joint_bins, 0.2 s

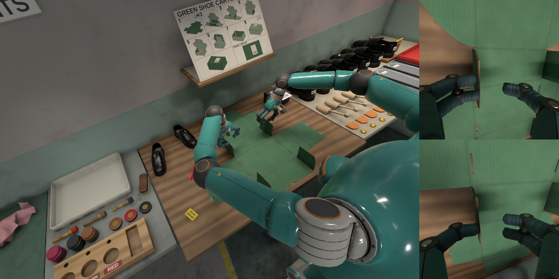R joints 89 43 -74 63 101 -68 -58, 618 -116 84, 8 32 -94, -6 95 31, 33, tips 0 -23 126, 12 27 131, -12 27 130. L joints 81 40 -58 65 -93 75 -52, 613 106 85, 10 -32 -94, -1 -95 32, 34, tips 0 28 130, 12 -26 130, -12 -20 126. Torso joints 465. Base. Camera -28 460 824, 67 -26 -70, -48 -87 -14

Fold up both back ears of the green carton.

121 121 136 124 134 137 123 69 128 128 128 128 128 128 128 128 128 123 120 134 123 134 117 121 68 128 128 128 128 128 128 128 128 129 128 128 128 128
